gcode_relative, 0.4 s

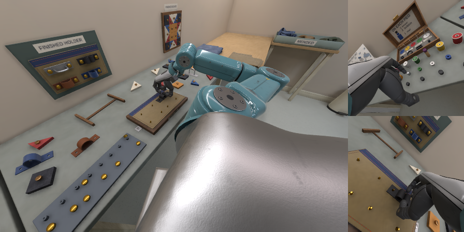R 313 -533 35, 0 3 -100, 94 -33 -1, 15, tips 17 26 106, 17 68 108, 6 43 73. L 467 308 132, 0 0 -100, -100 0 0, 47, tips 15 -5 124, 16 -89 125, 6 -44 74. Base. Head -76 46. Camera 147 -78 379, 17 -68 -72, -97 -24 0

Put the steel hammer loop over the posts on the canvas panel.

T1 G91 G1 X24.3 Y18.6 Z16.9 A0.0 B0.0 C5.1 S8.8
T1 M100 (thumb) 0.2 5.1 0.1
T1 M100 (index) 0.1 -4.6 0.1
T1 M100 (middle) 0.0 0.9 -0.3
T2 G91 G1 X0.0 Y0.0 Z0.0 A0.0 B0.0 C0.0 S47.3
